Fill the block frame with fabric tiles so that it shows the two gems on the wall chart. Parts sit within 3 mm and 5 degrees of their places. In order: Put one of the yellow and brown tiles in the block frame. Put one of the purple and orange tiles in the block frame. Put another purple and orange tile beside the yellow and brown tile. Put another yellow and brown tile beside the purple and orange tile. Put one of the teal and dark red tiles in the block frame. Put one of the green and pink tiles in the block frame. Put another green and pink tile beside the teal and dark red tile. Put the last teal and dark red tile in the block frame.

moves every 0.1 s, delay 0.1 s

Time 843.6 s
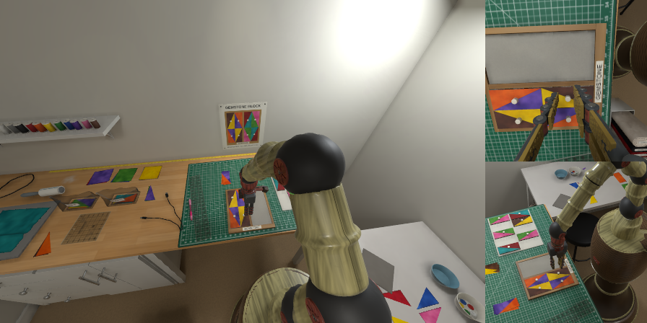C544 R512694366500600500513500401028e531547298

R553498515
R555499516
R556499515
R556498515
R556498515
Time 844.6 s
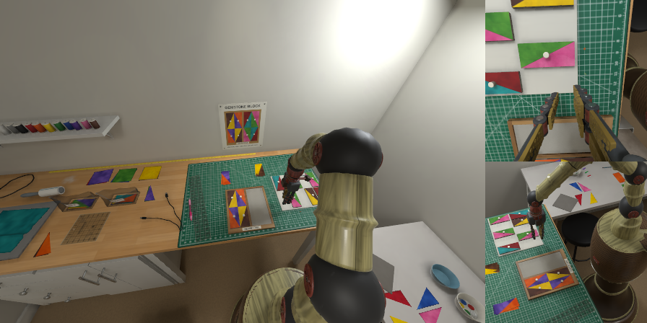C544 R568694381499600499513500401028e552551308

R555499516
R554500515
R554501516
R555502516
R555505516
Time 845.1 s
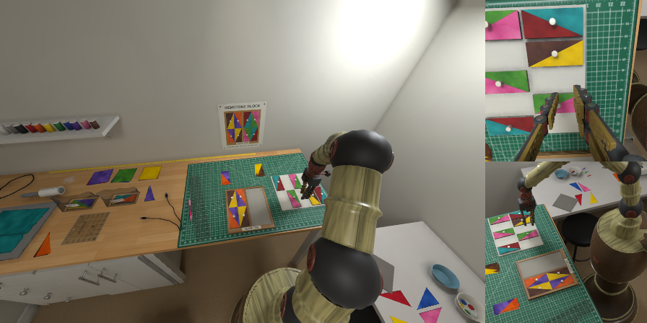C544 R597695389499600499513500401028e566558315

R554507515
R551507514
R545507512
R535506510
R522504506
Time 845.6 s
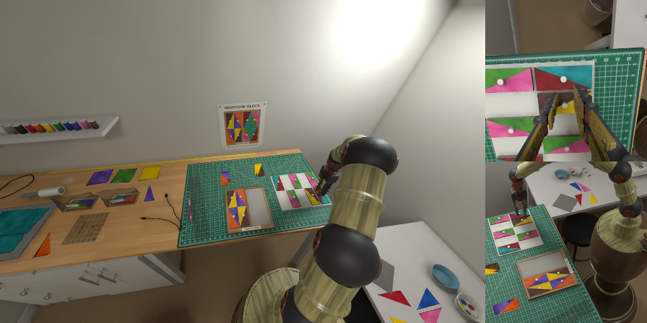C544 R621699396499600499513499401028e578568322

R511502503
hold
R500498500
hold
hold
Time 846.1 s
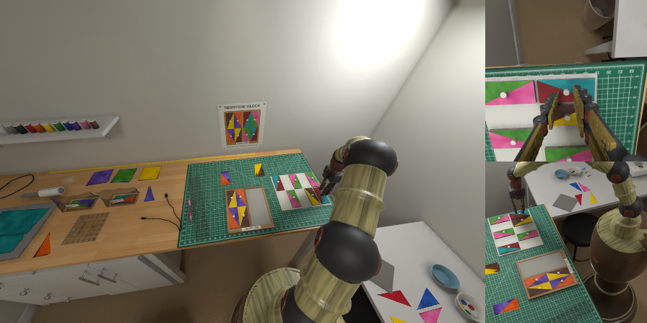C544 R624700397500600500513500401028e580569323

hold
hold
R498498498
hold
R498498498
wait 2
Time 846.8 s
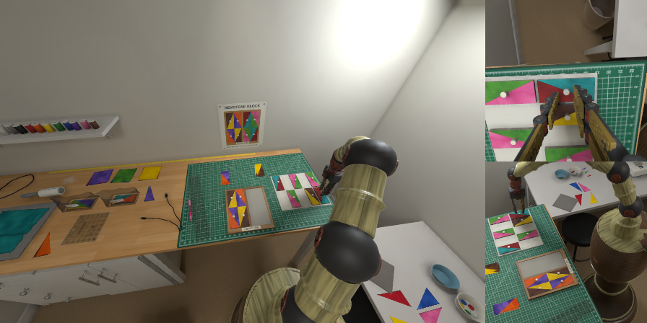C544 R624700397500600500513500401028e580569323

R501505499
R502512499
R501514499
R500509499
hold
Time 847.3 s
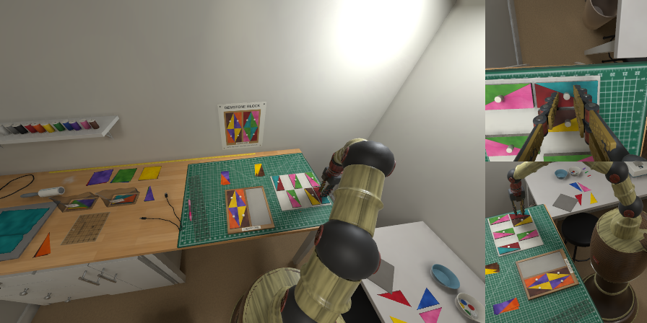C544 R625705397500600500513500401028e581572324

R499500498
hold
hold
R500498499500500500472
hold
hold
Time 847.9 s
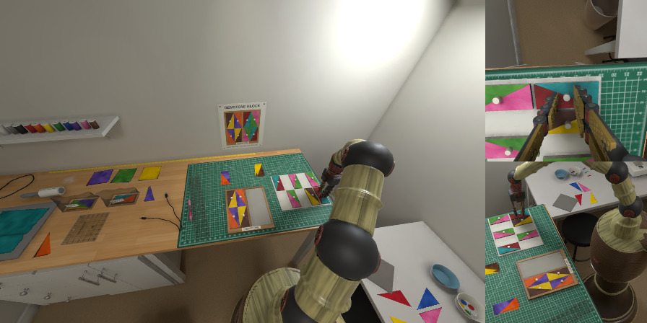C544 R625706397500600500513500401028e581572325

hold
hold
hold
hold
hold
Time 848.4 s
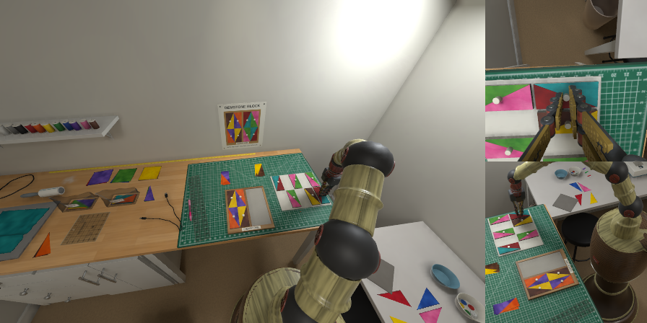C544 R625705397500600500513500401010e581572325

R499495499
R499490498
R498482498
R495475498
R487473499
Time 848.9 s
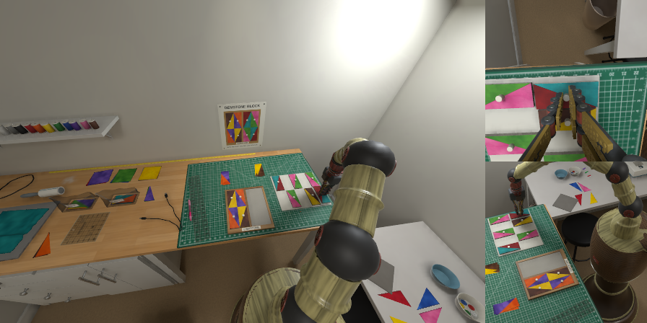C544 R624701397500600500513500401010e579569322

R476477499
R464485498
R454492497
R448496497
R446498497
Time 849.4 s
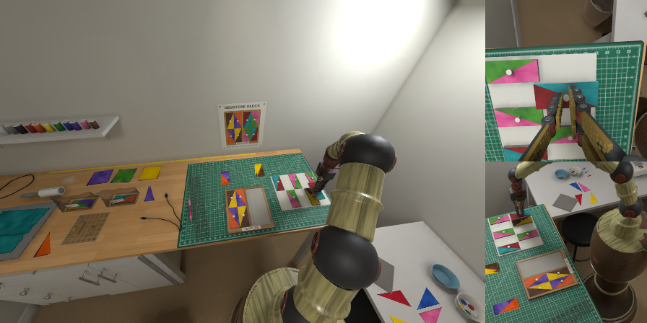C544 R608693397501600500513500401010e569561319

R445498497
R445498496
R445498496
R445499497
R445498497
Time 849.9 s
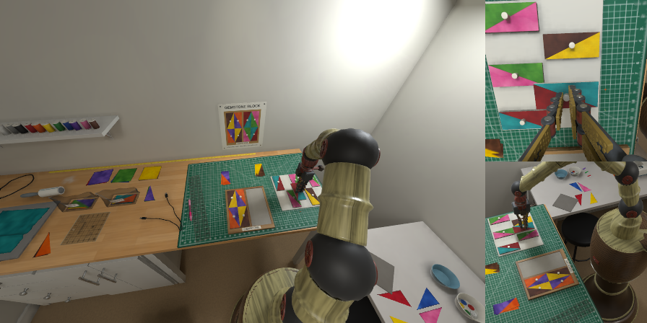C544 R580693396501600500513500401010e556557317

R445498497
R445498497
R445499497
R445500497
R445502497
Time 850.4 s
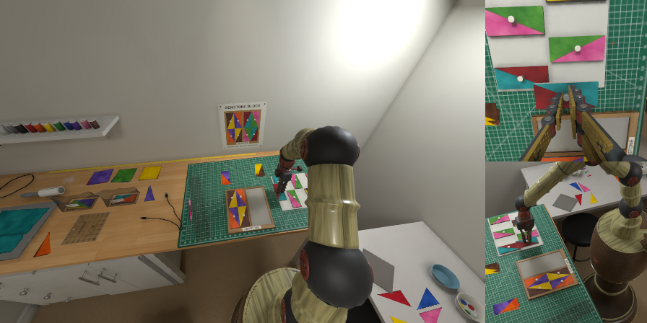C544 R552693396501600500513500401010e544555316

R445504497
R445506497
R449506497
R455506497
R465504498
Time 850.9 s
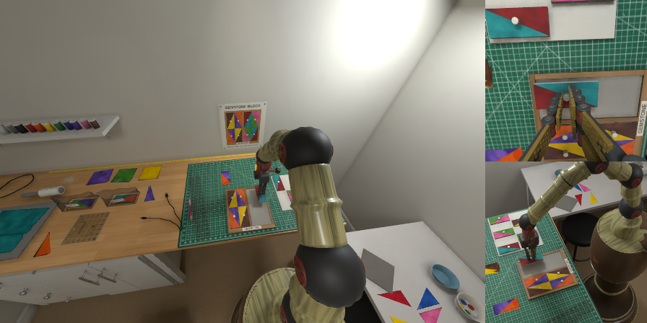C544 R524697395501600499513499401010e532557317

R477503499
R489501500
hold
hold
R501498499
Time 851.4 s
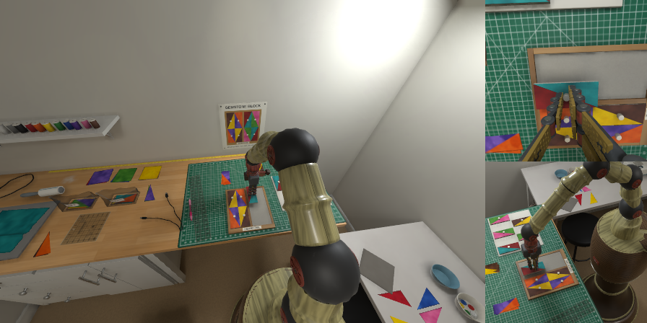C544 R516698395500600500513500401010e530558318

hold
hold
hold
R502499500
hold
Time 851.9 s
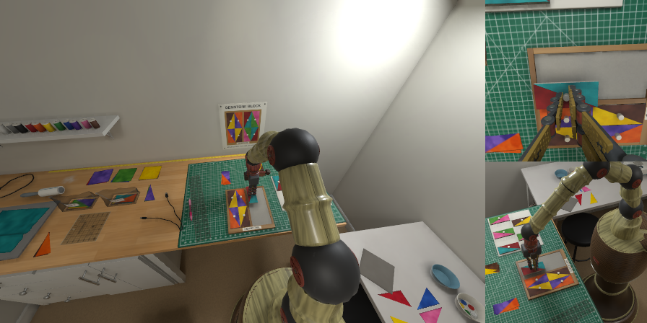C544 R516698395500600500513500401010e530558318

hold
hold
R502505498
R503511498
R503513498
R502509499
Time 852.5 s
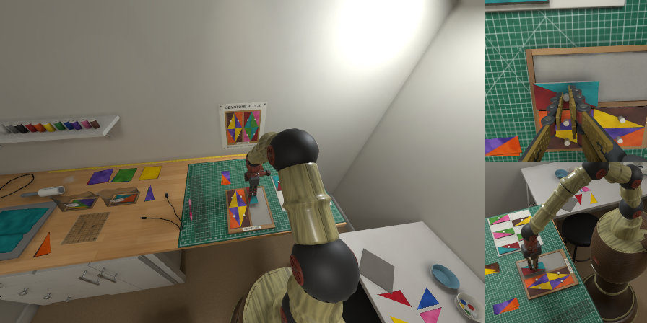C544 R516702395500600499513499401010e530560320

R500506499
R499503500
R498501501
R498500501
hold
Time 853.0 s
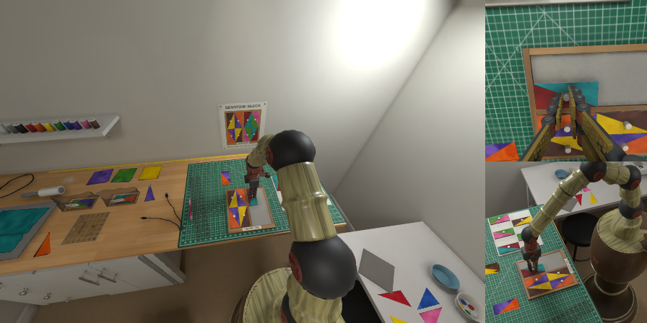C544 R516705395500600500513500401010e529561322

hold
hold
R500499499500500500518
hold
hold
hold
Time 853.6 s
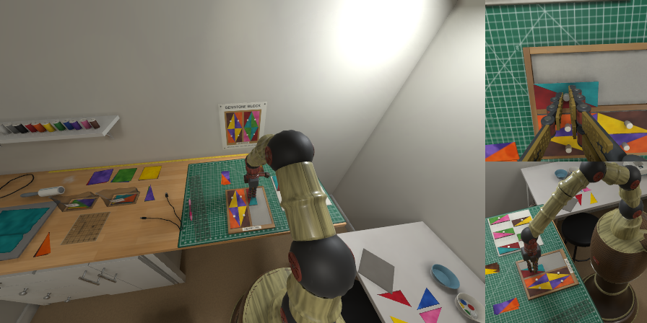C544 R515705396500600500513499401015e529561322

hold
hold
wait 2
R501496500
R501492499
R502485499
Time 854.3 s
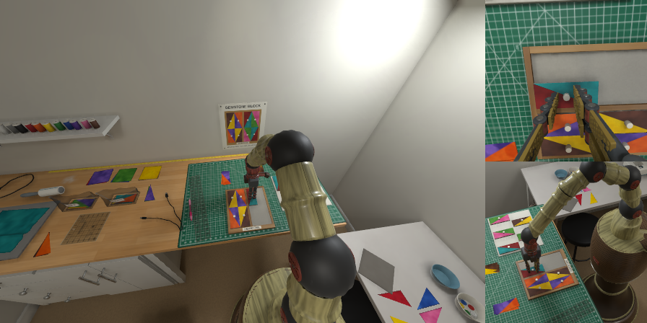C544 R515704396500600499513499401028e529561321

R505480499
R513479499
R524483498
R536489498
R547494498
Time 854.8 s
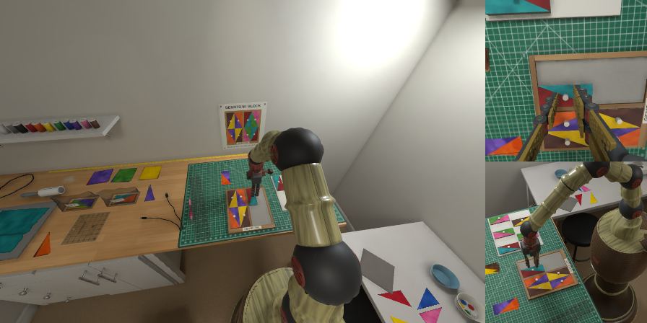C544 R522696395500600500513500401028e534556317

R553497497
R556499496
R556501496
R556502497
R555503497
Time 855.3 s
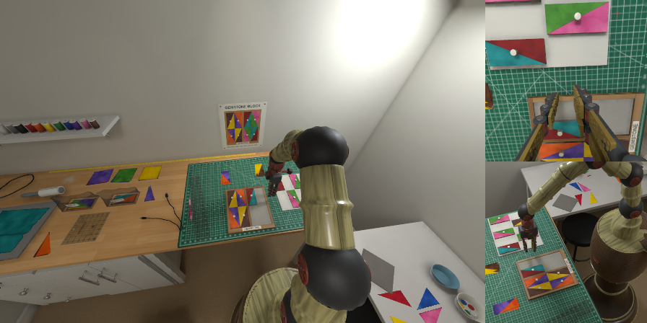C544 R549696394499600500513500401028e546556316

R555504497
R552505497
R546505497
R535503498
R523502498
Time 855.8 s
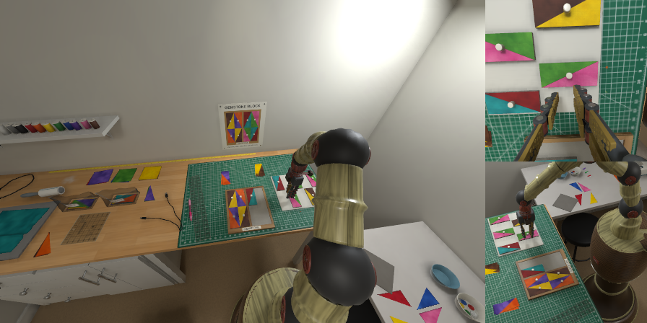C544 R575699392499600499513500401028e557558317

R512501498
hold
R500498499
hold
hold
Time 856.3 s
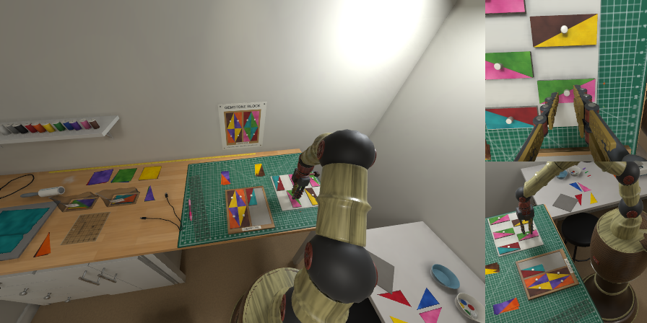C544 R580700392500600500513500401028e559559318

hold
hold
R498498498
hold
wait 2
R500505499
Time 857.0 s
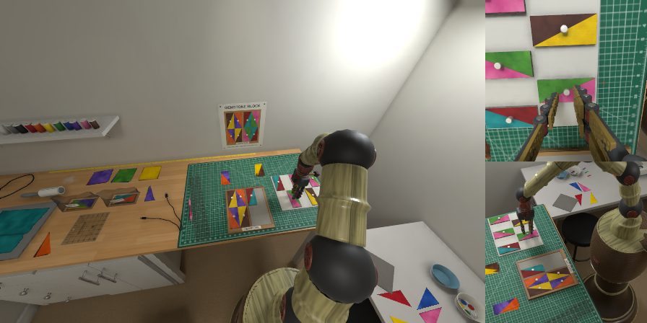C544 R580700392500600500513500401028e558559318

R501512499
R501514498
R500509499
R500504498
R499500498
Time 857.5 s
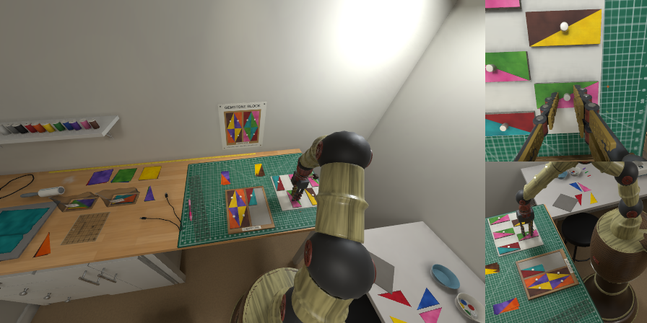C544 R580705392500600499513499401028e559561320

hold
hold
R500498499501500500472
hold
hold
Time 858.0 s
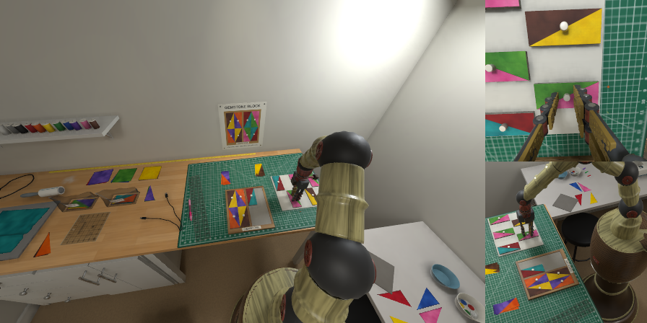C544 R581705392500600500513500401028e559561320

hold
hold
hold
hold
hold
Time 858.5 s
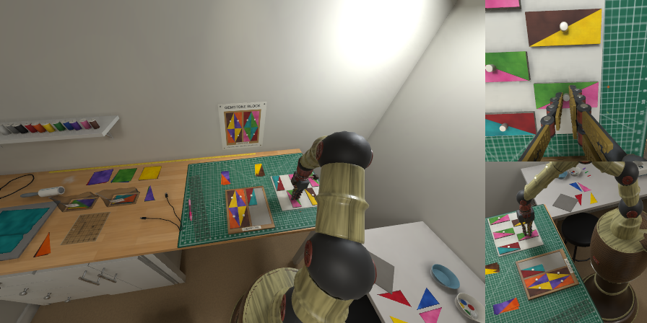C544 R581705392500600500513500401010e559561320

hold
R499493499
R499487498
R496479497
R492476495
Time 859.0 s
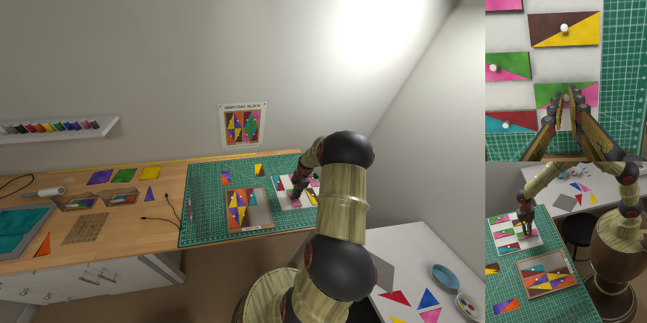C544 R580701391500600500513500401010e558559317

R483477492
R473484487499500500500
R461491481
R453496477
R449498475
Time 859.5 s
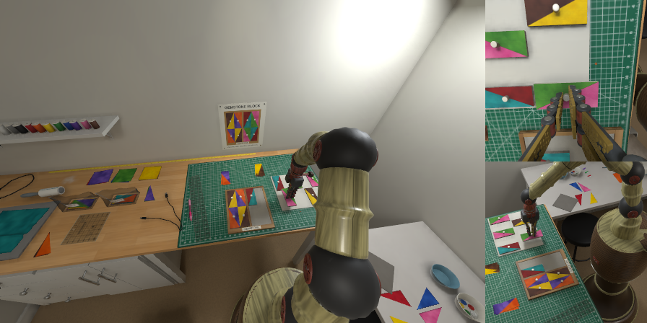C544 R564695385501600500512500401010e550552310

R448499475
R448500475
R448503475
R448504475
R449505475
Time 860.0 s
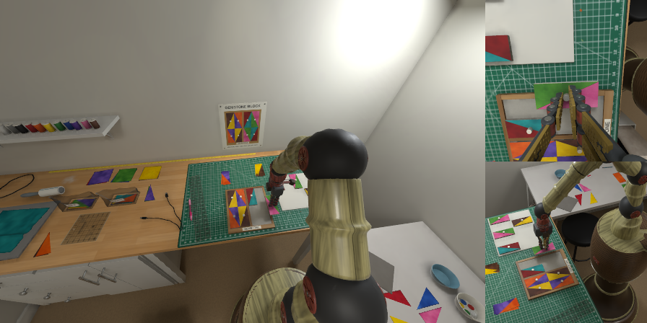C544 R538696373501600500512500401010e539549302

R455505478
R462505481
R473504487
R484503491
R494501496
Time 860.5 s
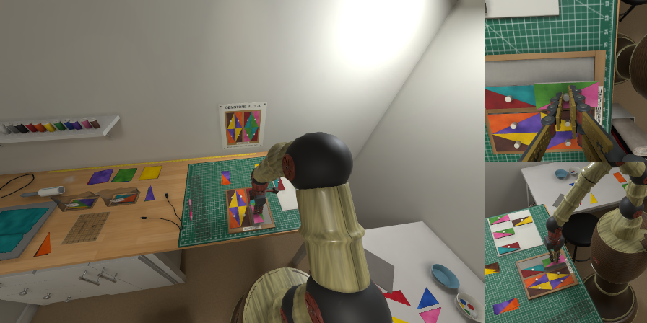C544 R520699365501600500513500401010e533548300

R499499499
hold
hold
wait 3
R502499500
hold
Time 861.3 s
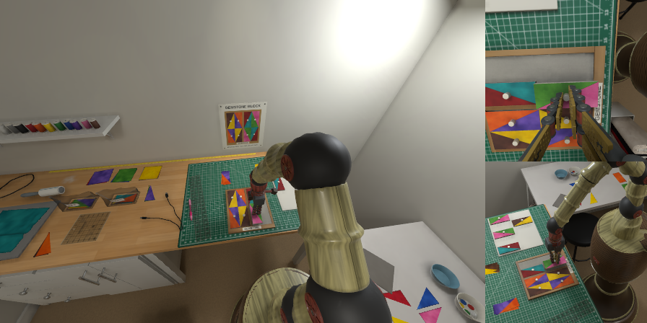C544 R520699365500600500512500401010e532548300

hold
hold
R501504498
R502509498500499500500
R502510498
R501506500
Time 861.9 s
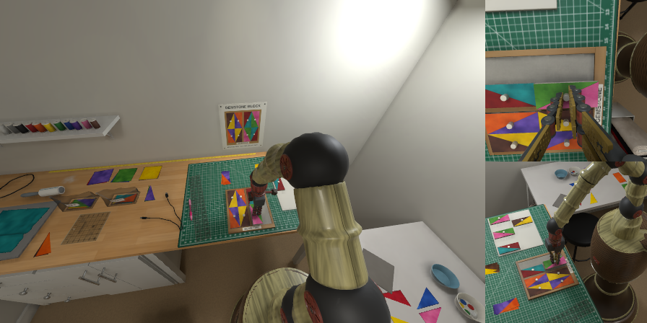C544 R520702365500600500513500401010e532550302

R501503500
R501500501
R501499501
R500499501
R500501501
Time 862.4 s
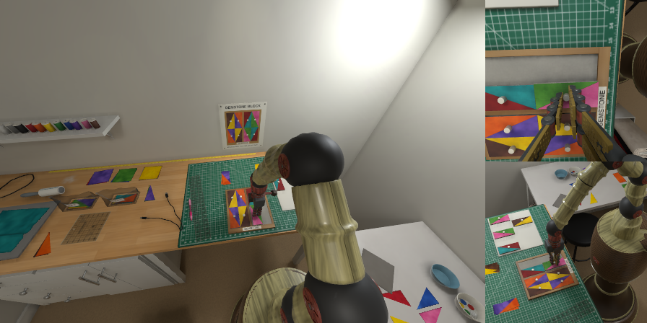C544 R520703365500600500513500401010e532551303

R499502500
R499502499
R498501498
hold
hold
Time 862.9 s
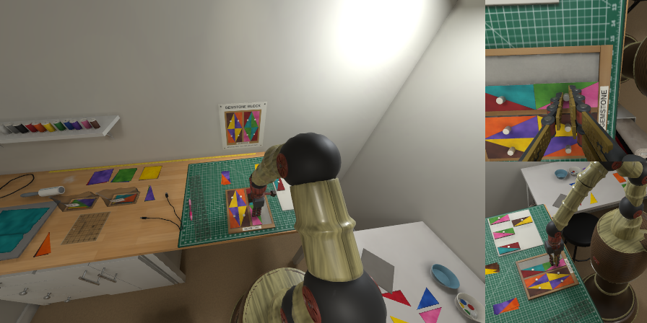C544 R519705366500600500513500401010e531551304

hold
R500499499500500500518
hold
hold
hold
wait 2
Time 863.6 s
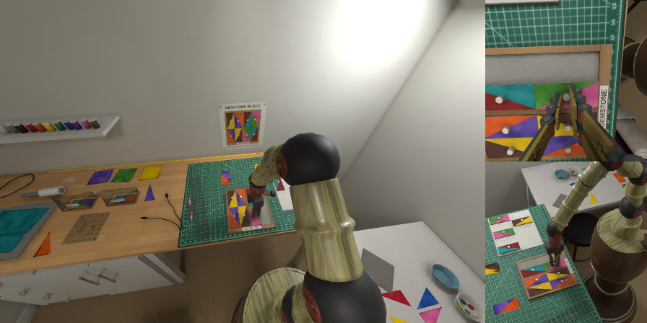C544 R519705365500600500513500401019e531551304

hold
hold
R501496499
R501490499
R503483500
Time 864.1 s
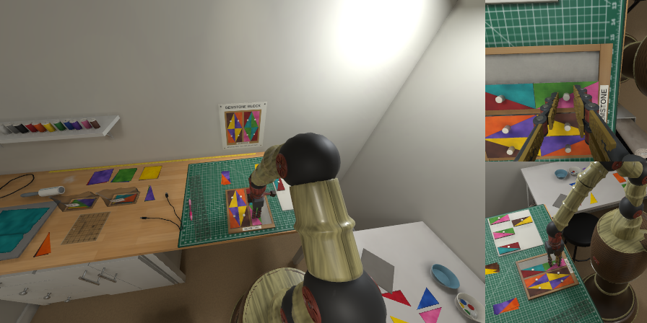C544 R519704365500600500513500401028e532550303

R505478501
R511477505
R519480512
R530487519
R539494525
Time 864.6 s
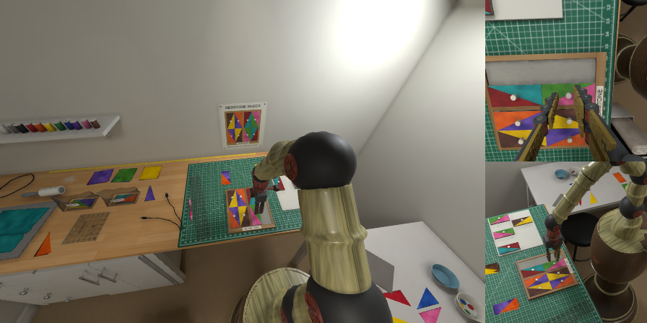C544 R525694369500600500513500401028e536547300

R544498528
R546499529
R546499528
R546498528
R546498529
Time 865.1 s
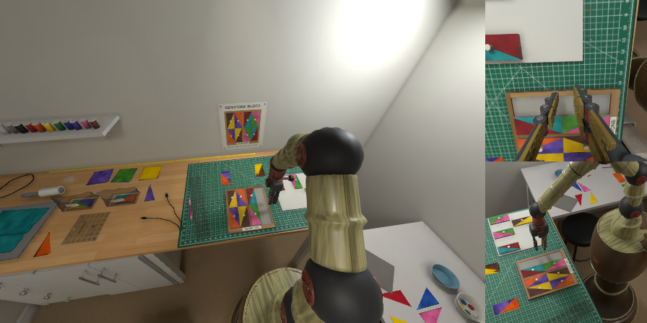C544 R547694383499600499513499401028e545551309

R546498530
R546499529
R545499529
R545498529
R545498529501501500500
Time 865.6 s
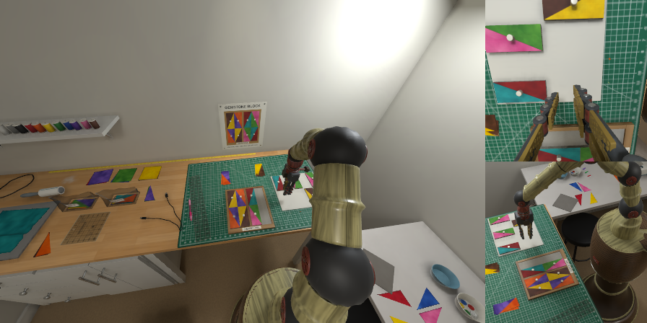C544 R571694398500600499513499401028e555558320

R545498529
R545500528
R545500529
R545502529
R544504529
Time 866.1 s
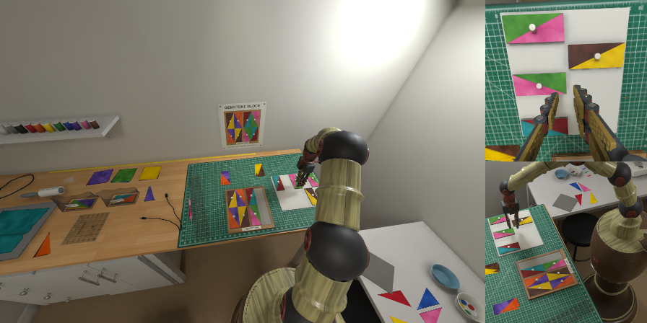C544 R595694413499600499512500401028e567570330

R544506528
R542507526
R537507523
R528505518
R518503511
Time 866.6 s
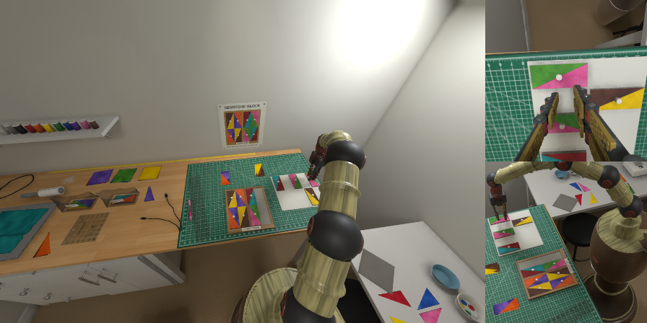C544 R616699426499600499513499401028e578585340

R509501505
R502499501
hold
R499498499
hold
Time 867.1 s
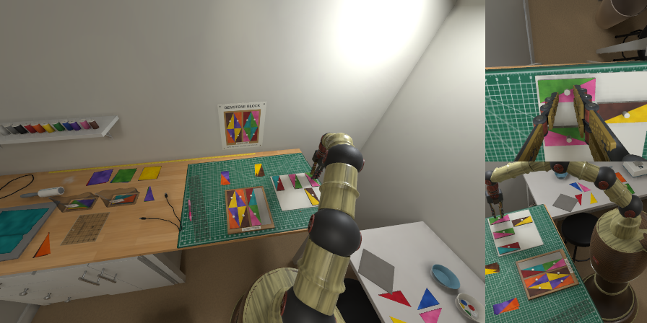C544 R620700429500600500513500401028e580587341

R500502499
R501509498
R501513497
R500512498
R499506499
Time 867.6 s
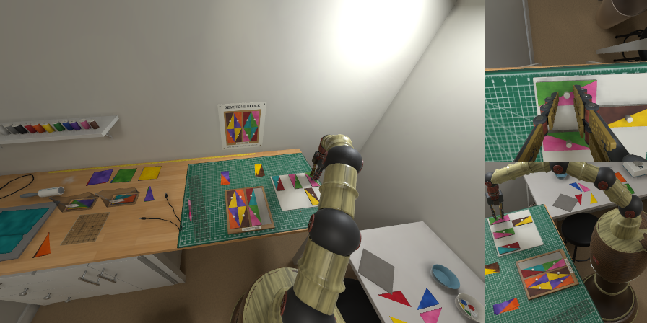C544 R621704429499600500513500401028e580590342

hold
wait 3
R499498498
hold
R498497498
hold
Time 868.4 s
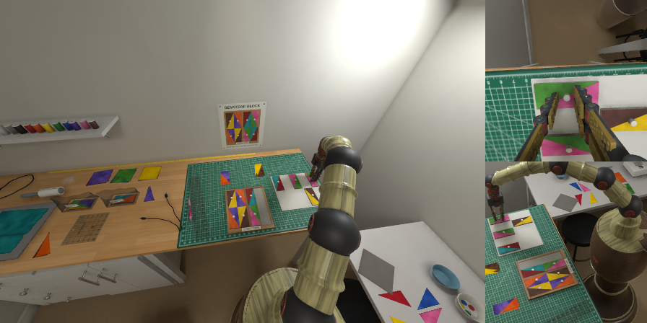C544 R621706429500600500513500401028e580590342

hold
hold
R500498498500500500472
hold
hold
R499498499
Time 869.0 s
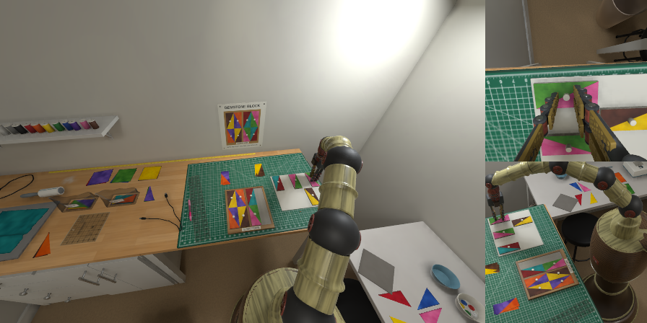C544 R621705428500600500513500401027e580590342

hold
hold
hold
hold
hold
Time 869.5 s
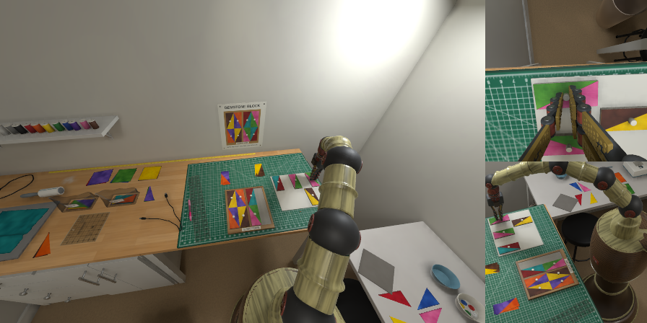C544 R620706429500600500512500401010e580590342

hold
R499495498
R499489498
R498482498
R497475498
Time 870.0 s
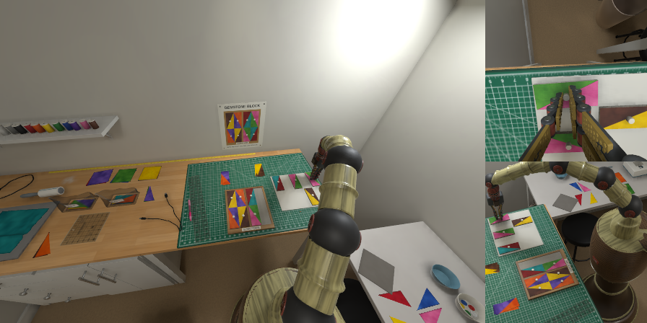C544 R620702428500600500513500401010e580588341

R492475496500503500500
R485478493500508500500
R477485490500515500500
R471491488500523499500
R467497486499529500500
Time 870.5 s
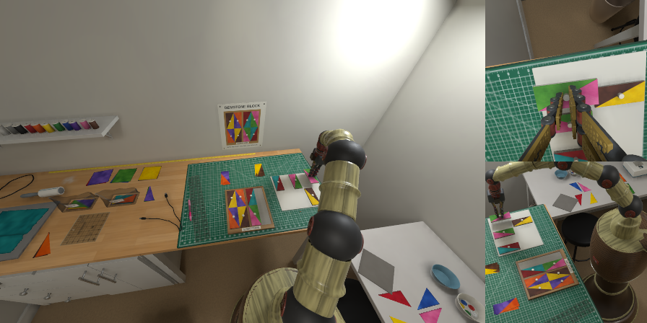C544 R612694425500600501492501400010e574578337

R464499486499533500500
R465498485500535500500
R465497485500536500500
R465497485500536501500
R465498486500536501500
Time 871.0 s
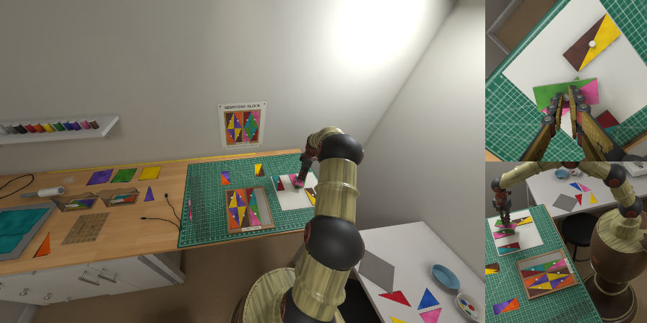C544 R594694419500600500435501424010e565570332

R465499486499536500500
R465499485499536500500
R464498485500536500500
R465498485500536500500
R465497485500536500500
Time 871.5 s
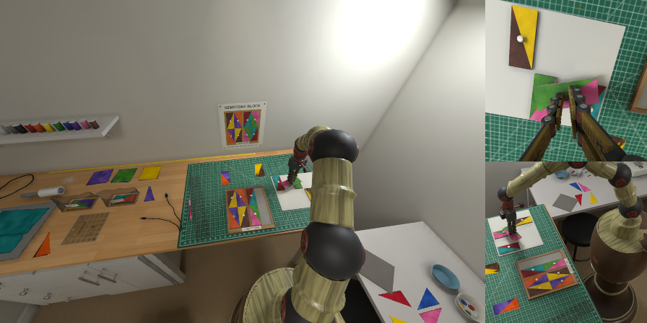C544 R576694412501600500402501478010e556564327

R465497486500536500500
R465498486500536501500
R465499486500536501500
R465498486500536500500
R465499485500536500500
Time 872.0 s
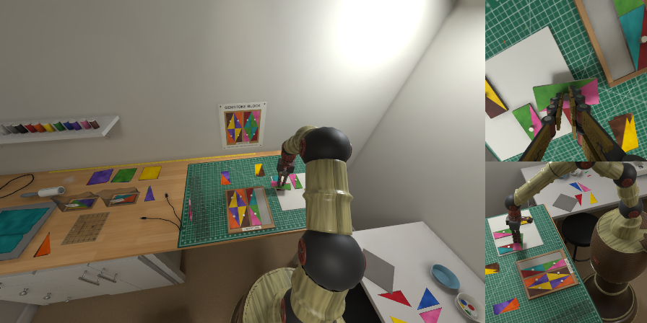C544 R558694406500600500409500541010e548560323

R465499485500536500500
R465502485500536501500
R465503486500536501500
R465505486500536500500
R467505487500534500500
